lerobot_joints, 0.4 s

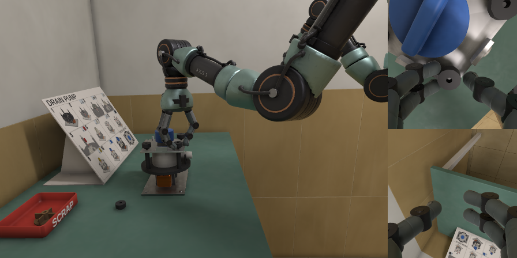R joints 13 -3 132 -3 -112 -146, 506 -232 311, 54 0 -84, -68 58 -44, 24, tips 0 -21 145, 12 20 146, -12 20 146. L joints 22 9 89 9 -111 75, 525 296 141, 0 0 -100, -26 -97 0, 25, tips 0 21 146, 12 -21 147, -12 -21 146. Torso joints 823. Base. Camera -8 730 349, 71 -66 -24, -68 -73 -3
{"right_j1.pos": 13.2, "right_j2.pos": -2.6, "right_j3.pos": 132.2, "right_j4.pos": -2.8, "right_j5.pos": -112.5, "right_j6.pos": -146.2, "right_grip.pos": 19, "right_thumb_x.pos": 0.0, "right_thumb_y.pos": -20.9, "right_thumb_z.pos": 145.5, "right_index_x.pos": 11.5, "right_index_y.pos": 20.3, "right_index_z.pos": 146.3, "right_middle_x.pos": -11.5, "right_middle_y.pos": 19.7, "right_middle_z.pos": 146.3, "left_j1.pos": 22.3, "left_j2.pos": 9.2, "left_j3.pos": 88.9, "left_j4.pos": 8.9, "left_j5.pos": -111.1, "left_j6.pos": 74.8, "left_grip.pos": 20, "left_thumb_x.pos": 0.0, "left_thumb_y.pos": 20.9, "left_thumb_z.pos": 145.5, "left_index_x.pos": 11.5, "left_index_y.pos": -21.1, "left_index_z.pos": 146.8, "left_middle_x.pos": -11.5, "left_middle_y.pos": -20.8, "left_middle_z.pos": 146.4, "t1.pos": 822.6, "forward.pos": 0.0, "left.pos": 0.0, "turn_left.pos": 0.0}

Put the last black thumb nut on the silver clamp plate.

{"right_j1.pos": 13.2, "right_j2.pos": -2.6, "right_j3.pos": 132.3, "right_j4.pos": -2.9, "right_j5.pos": -112.5, "right_j6.pos": -146.2, "right_grip.pos": 19, "right_thumb_x.pos": 0.0, "right_thumb_y.pos": -21.6, "right_thumb_z.pos": 145.3, "right_index_x.pos": 11.5, "right_index_y.pos": 20.6, "right_index_z.pos": 146.2, "right_middle_x.pos": -11.5, "right_middle_y.pos": 20.1, "right_middle_z.pos": 146.4, "left_j1.pos": 23.1, "left_j2.pos": 10.6, "left_j3.pos": 92.2, "left_j4.pos": 11.0, "left_j5.pos": -114.3, "left_j6.pos": 75.6, "left_grip.pos": 21, "left_thumb_x.pos": 0.0, "left_thumb_y.pos": 22.2, "left_thumb_z.pos": 145.5, "left_index_x.pos": 11.5, "left_index_y.pos": -20.9, "left_index_z.pos": 146.7, "left_middle_x.pos": -11.5, "left_middle_y.pos": -21.3, "left_middle_z.pos": 146.9, "t1.pos": 822.6, "forward.pos": 0.2, "left.pos": 0.0, "turn_left.pos": 0.0}
